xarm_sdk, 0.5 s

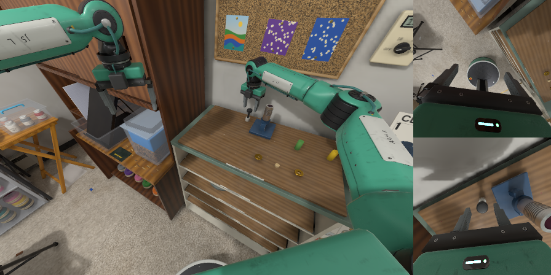R 768 -387 963, 6 -10 -99, -84 -54 1, 54. L 570 121 1139, 0 0 -100, 0 -100 0, 110. Base. Camera 138 -18 1377, 72 -15 -68, -20 -98 0
right.set_servo_cartesian([767.6, -387.4, 963.1, 179.5, -6.8, -57.1])
right.set_gripper_position(418)
left.set_servo_cartesian([569.8, 121.0, 1138.8, -179.9, 0.1, 0.0])
left.set_gripper_position(850)
base.move(0.0, 0.0, 0.0)

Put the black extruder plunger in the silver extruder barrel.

right.set_servo_cartesian([767.7, -388.1, 941.1, 179.5, -6.9, -57.1])
left.set_servo_cartesian([570.0, 120.9, 1138.6, -180.0, 0.1, 0.0])
